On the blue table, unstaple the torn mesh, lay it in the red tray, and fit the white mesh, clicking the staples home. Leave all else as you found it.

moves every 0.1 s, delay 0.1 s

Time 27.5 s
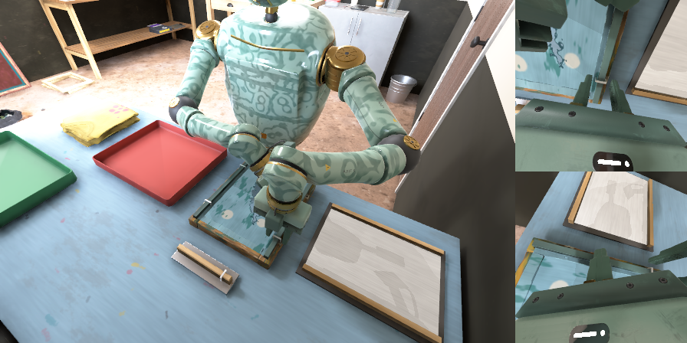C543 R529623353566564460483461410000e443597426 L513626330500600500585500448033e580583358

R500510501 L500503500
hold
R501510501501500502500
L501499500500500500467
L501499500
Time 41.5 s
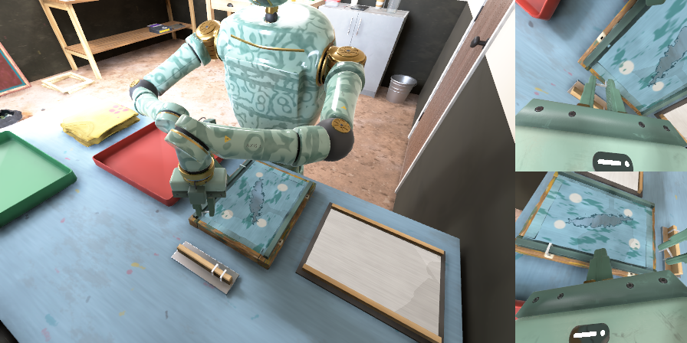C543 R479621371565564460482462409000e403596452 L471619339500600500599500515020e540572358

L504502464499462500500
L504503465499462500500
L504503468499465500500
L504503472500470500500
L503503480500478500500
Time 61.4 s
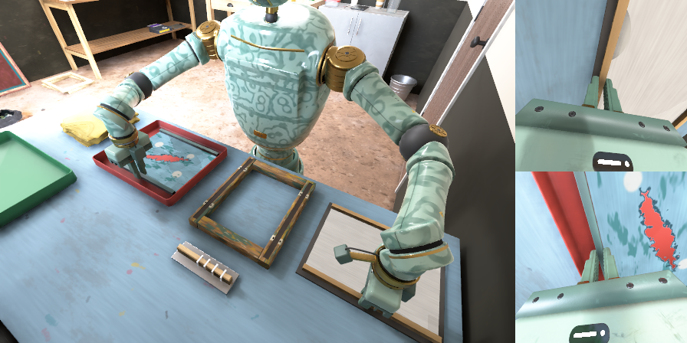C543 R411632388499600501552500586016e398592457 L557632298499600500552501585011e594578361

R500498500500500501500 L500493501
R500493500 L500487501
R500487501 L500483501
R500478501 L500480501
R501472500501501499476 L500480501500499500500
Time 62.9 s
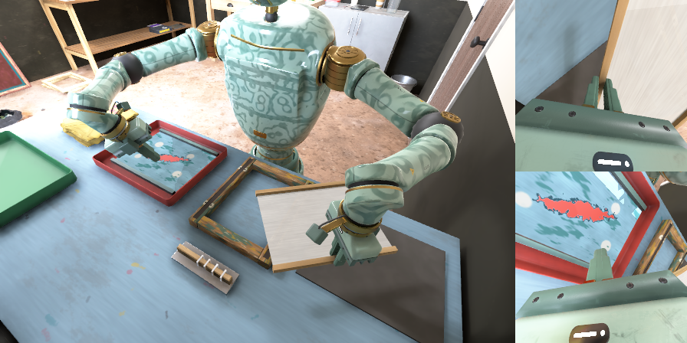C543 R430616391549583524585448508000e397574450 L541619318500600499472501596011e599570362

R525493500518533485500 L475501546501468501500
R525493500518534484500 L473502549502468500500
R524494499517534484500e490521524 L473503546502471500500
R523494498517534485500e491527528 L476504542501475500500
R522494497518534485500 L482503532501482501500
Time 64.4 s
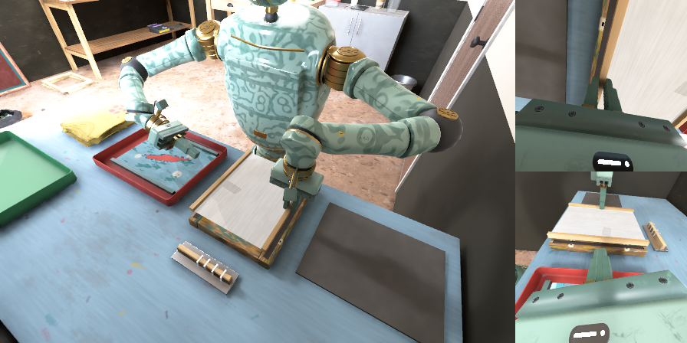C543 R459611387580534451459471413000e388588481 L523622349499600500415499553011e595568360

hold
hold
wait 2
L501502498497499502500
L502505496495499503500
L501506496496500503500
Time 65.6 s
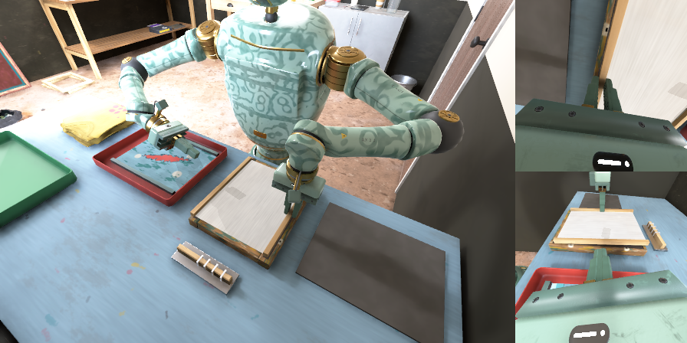C543 R458611387580534451459471413000e388588481 L523625348496600495415499552011e598570361

L502501499
L502500500
L502500502
L501500503500500499500
L501501505501501499500
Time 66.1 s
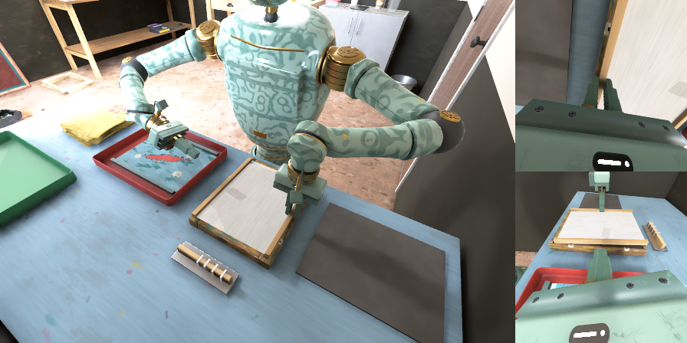C543 R458611387580534451459471413000e388588481 L524626348496600494414500552011e598570362

L501502505502501498500
L502503504503500498500
L502503502503499499500
L501503501502500499500
L500502501502500499500
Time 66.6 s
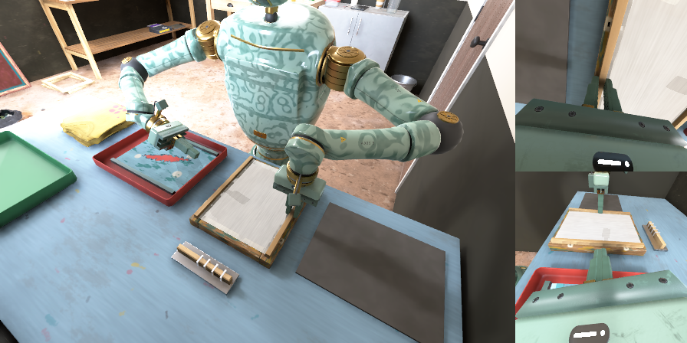C543 R458611387580534451459471413000e388588481 L525627349498600498414500552011e598570361

L500502501501500499500
L500503501
R501500500 L501503501501500499500
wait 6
L500501501
L500500501501500499513
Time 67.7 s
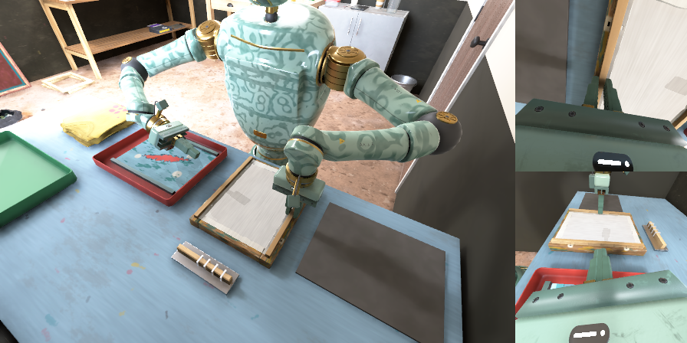C543 R459611387580534451459471413000e388588481 L525627349500600499414500552011e597570361

hold
hold
hold
L501498500
L501495500
L500491500
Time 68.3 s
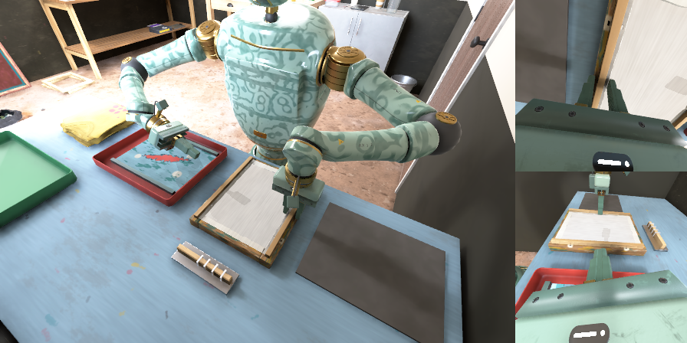C543 R459611387580534451459471413000e388588481 L525627349500600500414500552024e596570361

L500487501
L499486500500502500509
L491489495500508500500
L481493489500515500500
L470495483500524501500
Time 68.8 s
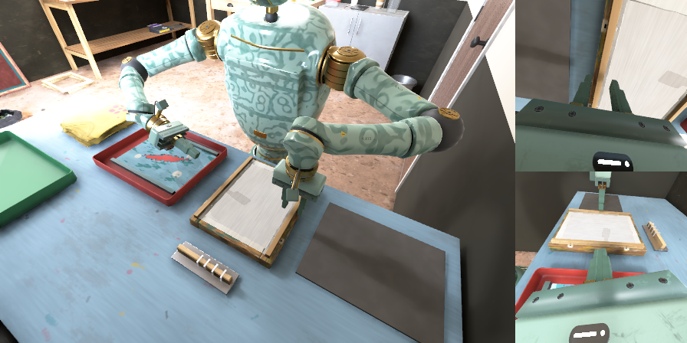C543 R459611387580534451459471413000e388588481 L522621348500600500419500559033e592568359

L461496478499532501500
L455497475499537501500
L453497474499538500500
L452498474499539500500
L452499473499540501500
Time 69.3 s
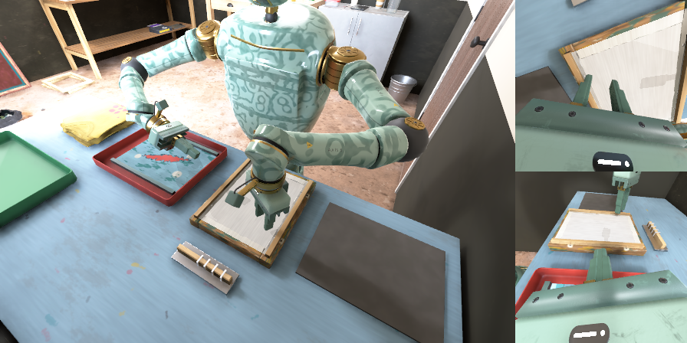C543 R459611387580534451459471413000e388588481 L503620337500600500461500592033e573571354

L452501473499540501500
L453502473499539501500
L457502476499535501500
L463502479499531501500
L473503485498523501500
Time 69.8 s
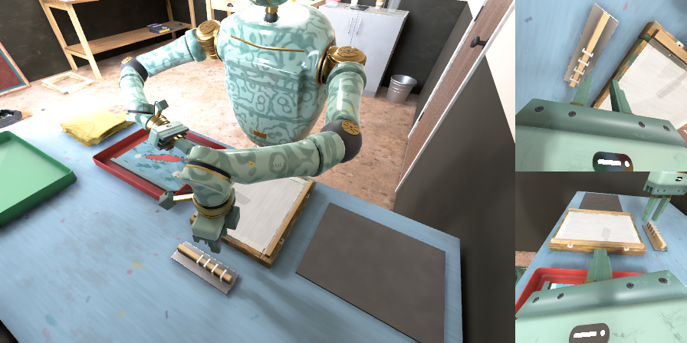C543 R459611387580534451459471413000e388588481 L476620322499600502536499593033e535573360

L483503490498515501500
L492501494498507501500
L497500498
L500500499499500500500
hold
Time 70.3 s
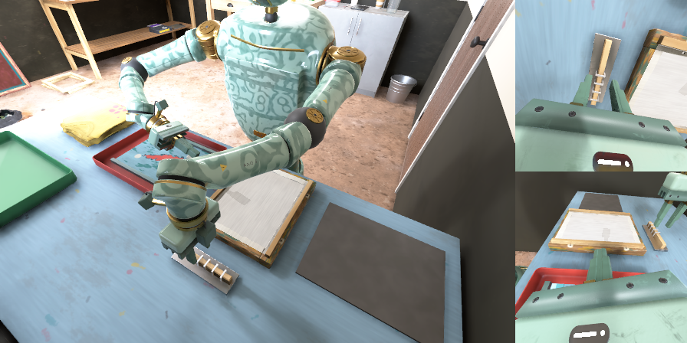C543 R459611387580534451459471413000e388588481 L469621318498600501553500585033e526571364

L500499500
hold
hold
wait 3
L500506501
L500513501
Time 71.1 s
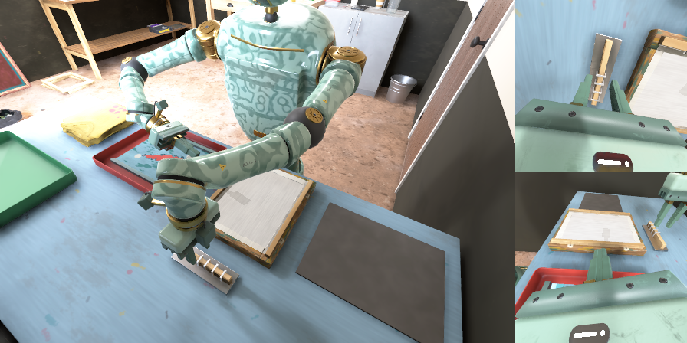C543 R459611387580534451459471413000e388588481 L469622318498600500553501585033e526571364

L500515501499500500500
L500513500
L501510500
L501507501
L501504501
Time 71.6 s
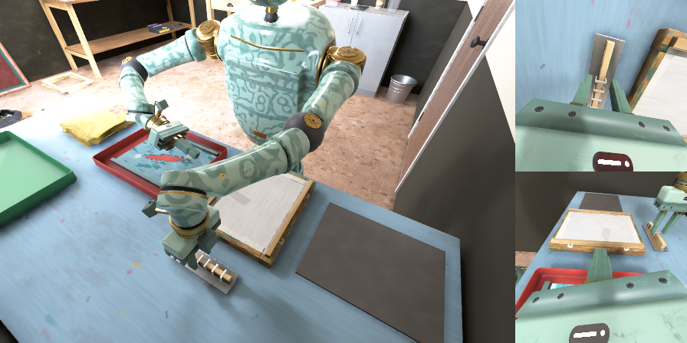C543 R459611387580534451459471413000e388588481 L469628318498600500553501585033e526574364

L500502500
hold
hold
hold
L501499501500500500467
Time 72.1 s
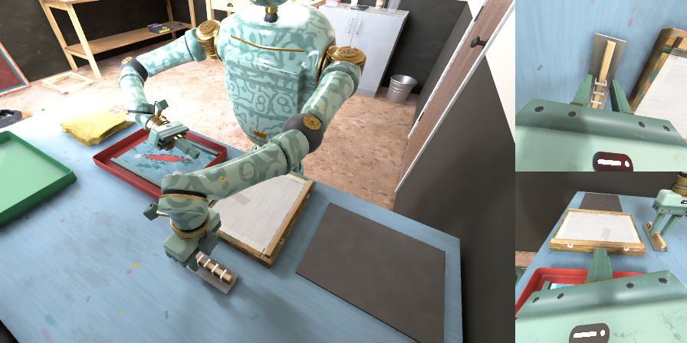C543 R459611387580534451459471413000e388588481 L469630318498600500553501585033e526575364

hold
hold
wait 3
L500497500
L500494500
L500490500
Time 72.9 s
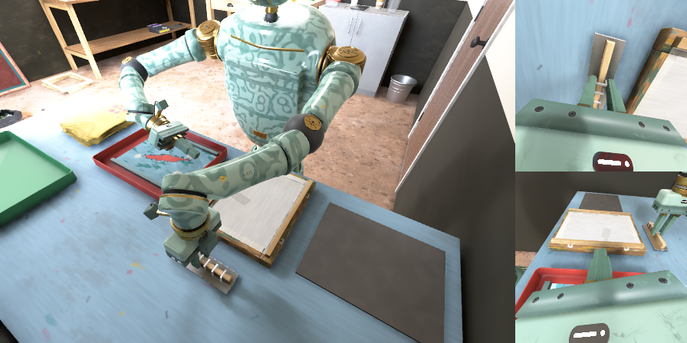C543 R459611387580534451459471413000e388588481 L469630318498600500553501585020e526575364

L501488501
L501486501
L501486502500498500500
L502487512500492500500
L506491525500485500500e531505486
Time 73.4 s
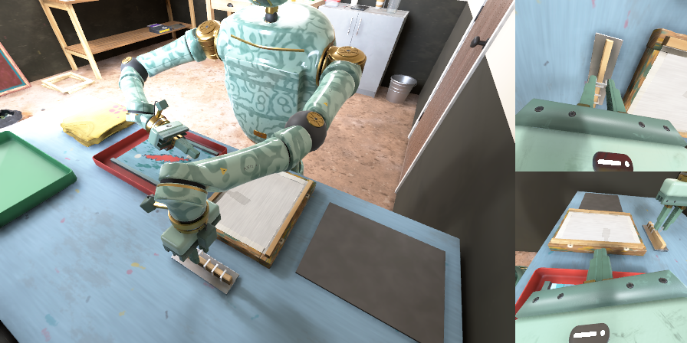C543 R459611387580534451459471413000e388588481 L469623318498600499552501586020e527572363

L512493541501477500500e541505484
L516493553502470500500e542500486
L518493561501465500500
L518494565502462499500
L519496569502460499500
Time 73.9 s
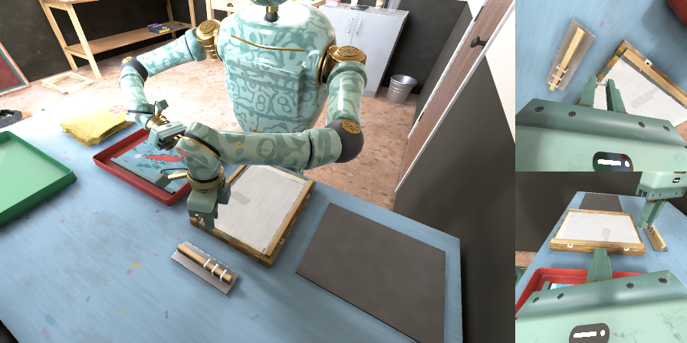C543 R459611387580534451459471413000e388588481 L475619340498600497509503600020e547573356

L520496569502460499500
L520496569502460500500
L519497567502461500500
L517499561502464499500
L515499554502468499500e492484501
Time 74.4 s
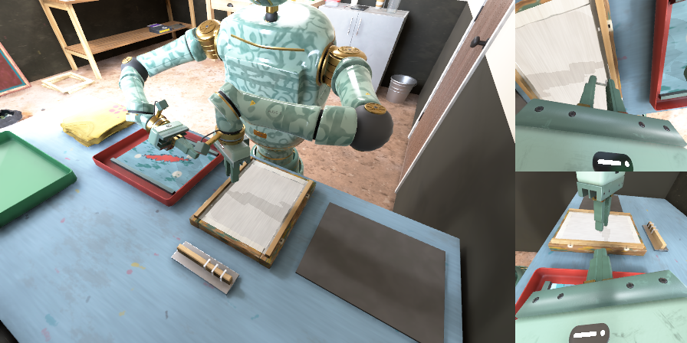C543 R459611387580534451459471413000e388588481 L486617379499600498436501577020e554559354

L511500540501476500500
L508501527501484500500
L504501515501492500500
hold
hold
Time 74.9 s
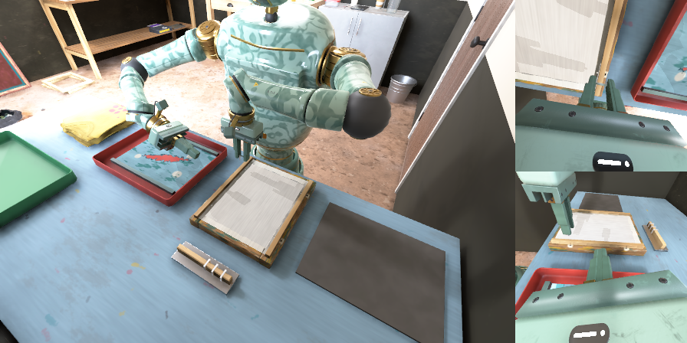C543 R459611387580534451459471413000e388588481 L491618394500600499415500553020e551556355

hold
hold
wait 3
L501504501500499500500
L501508502
L501510502
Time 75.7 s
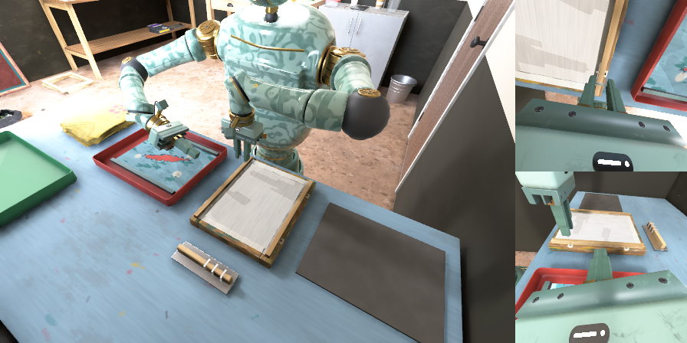C543 R459611387580534451459471413000e388588481 L491619395500600500414500552020e551557355

L500510501499500500500
L500510501
L501509500
L501507500
L501505500
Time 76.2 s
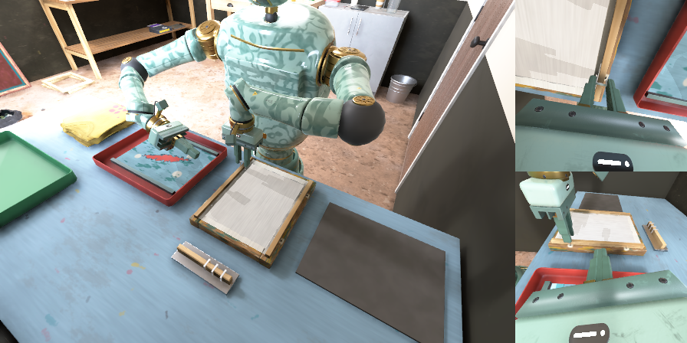C543 R459611387580534451459471413000e388588481 L491624395500600499414501552020e550560355

hold
L499501501
hold
L499500501
hold
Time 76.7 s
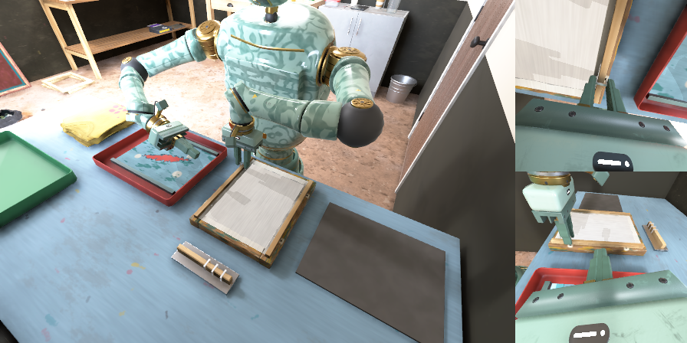C543 R459611387580534451459471413000e388588481 L491625395500600499414501552020e550561355

L501500500
L502500500
L502500499
L501500500
L500501501
L499502501
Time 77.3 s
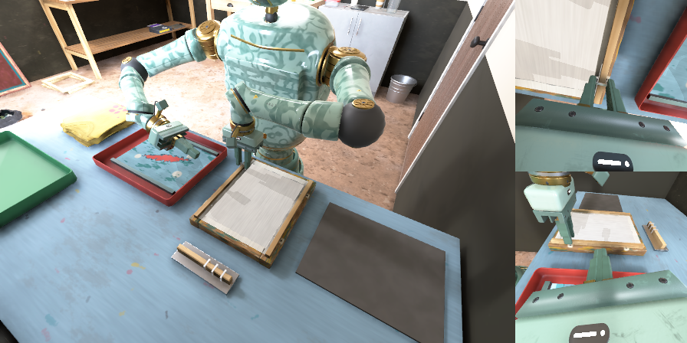C543 R459611387580534451459471413000e388588481 L491626395500600499414501552020e551562355

L500503501
L501503501
hold
hold
hold
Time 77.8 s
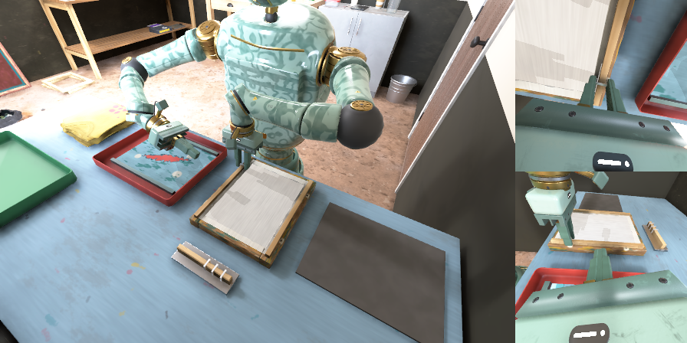C543 R459611387580534451459471413000e388588481 L491627395500600499414501552020e550562355

L500501501
L500503501
L500504501
L501506500
L501508500
L501509501
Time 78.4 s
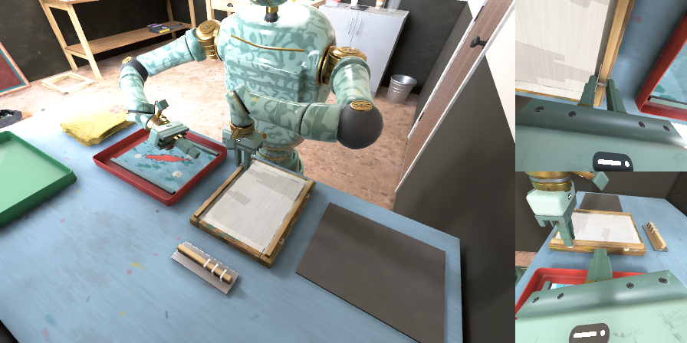C543 R459611387580534451459471413000e388588481 L491628395500600499414501552020e550563355

hold
hold
L501503501
L501500501
L500497501
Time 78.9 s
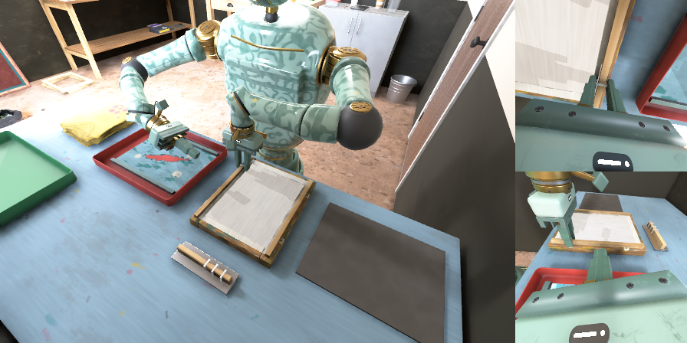C543 R459611387580534451459471413000e388588481 L491628395500600499414501552020e550563355

L500495501
L500494501
hold
hold
hold
hold
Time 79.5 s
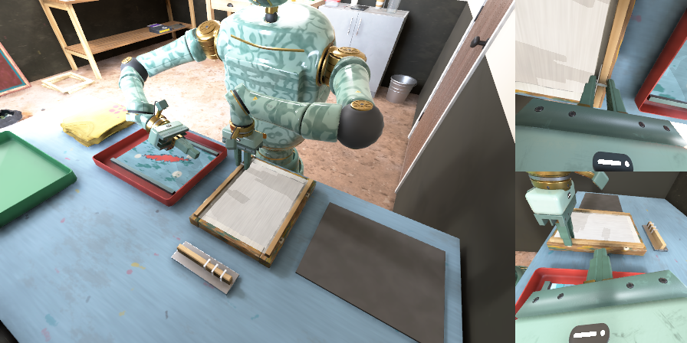C543 R459611387580534451459471413000e388588481 L491627395500600499414500552020e550562355

L501499500
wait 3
L500501500
L500503500500500499513
hold
hold
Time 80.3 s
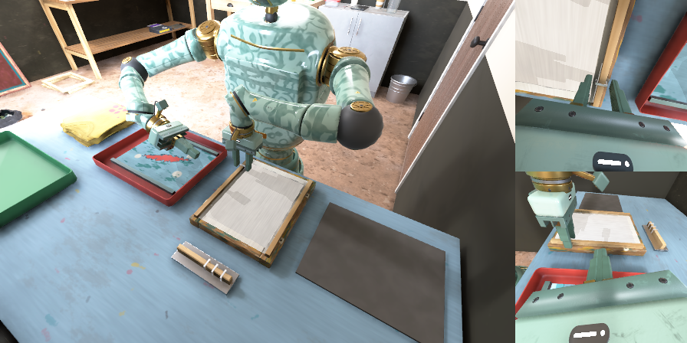C543 R459611387580534451459471413000e388588481 L491628395500600500414501552033e550563355

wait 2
L501496501
L501491501
L500487500e501494500
L499486498500501500500
L497489488500507500500
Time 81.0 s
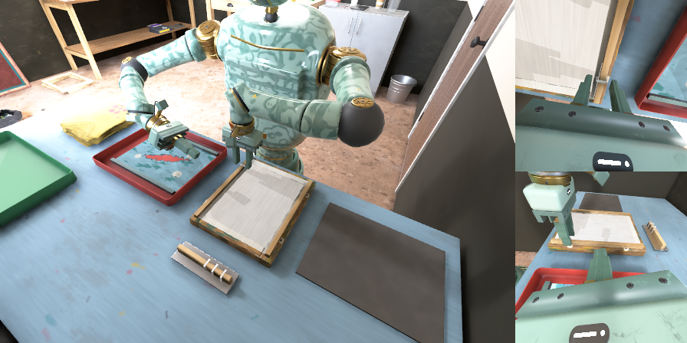C543 R459611387580534451459471413000e388588481 L491625395501600499414501552033e550561355

L495493474500515500500
L491495457500524501500
L488496444500532501500
L487497436499536500500e508519499
L486498433499538500500e501520501
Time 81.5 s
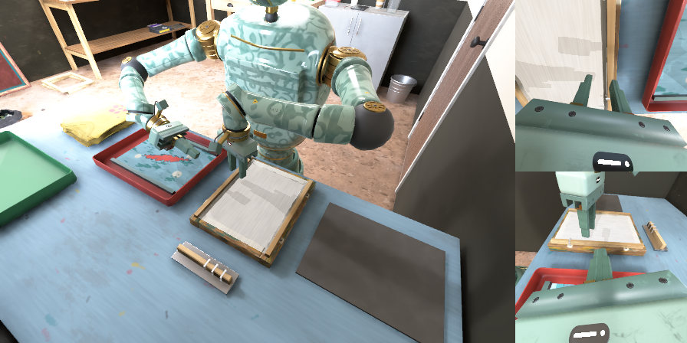C543 R459611387580534451459471413000e388588481 L487621377500600500437500577033e556563354

L485498432499539500500e493518502
L485498432499540501500
L485500431499540501500
L485501432498539501500
L486502438498536501500
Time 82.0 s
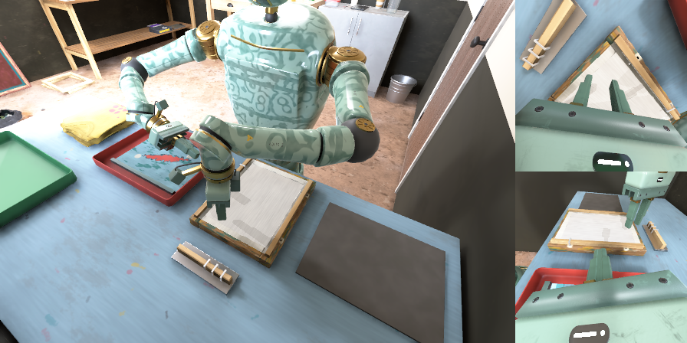C543 R459611387580534451459471413000e388588481 L479620341499600501503500600033e550572355

L488502447498531500500
L492503462498523500500
L494502476498515501500
L497500487498507501500
L498499496
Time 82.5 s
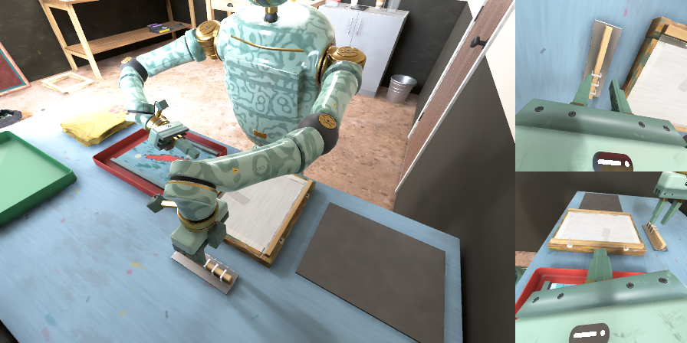C543 R459611387580534451459471413000e388588481 L474622316498600501552500586033e530571362

L499499500499500500500
hold
hold
hold
hold
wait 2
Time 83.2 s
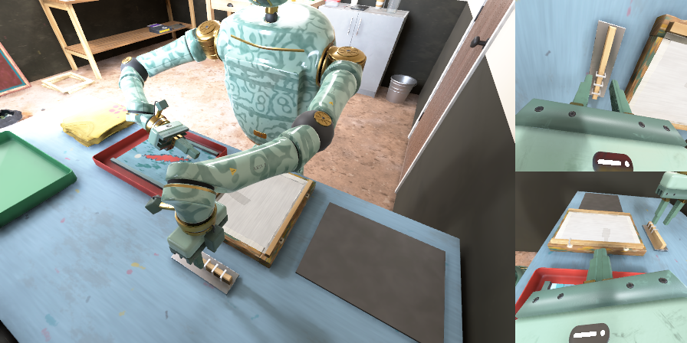C543 R459611387580534451459471413000e388588481 L473622316498600500552501585033e530571362

hold
L500506500
L500513500
L501515501
L501512501
L501509501
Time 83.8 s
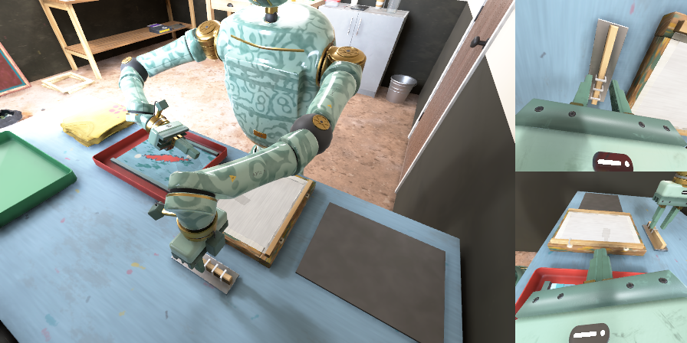C543 R459611387580534451459471413000e388588481 L473627316498600500552501585033e530574362

L500507500
L499505500
hold
L501500501
L501500501500500500467
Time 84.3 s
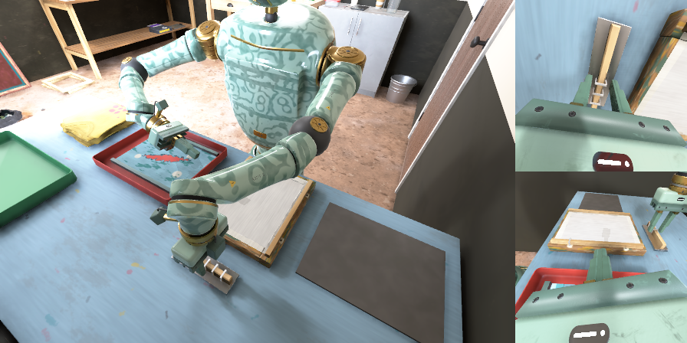C543 R459611387580534451459471413000e388588481 L473630316498600500552501585033e530575362

hold
L500499500
hold
hold
hold
L500497501
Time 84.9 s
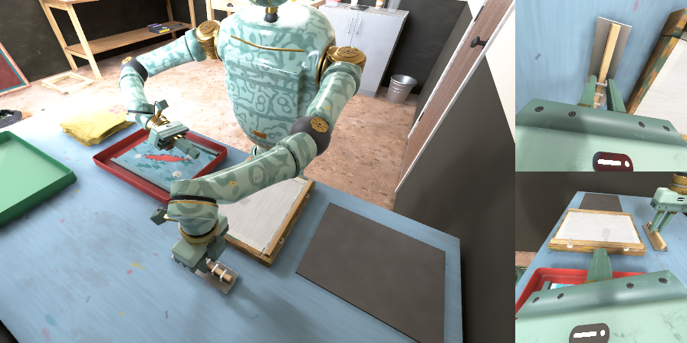C543 R459611387580534451459471413000e388588481 L473630315498600500552501585020e530575363

L500494501
L501490500
L501487500
L500486501
L500486502500502500500
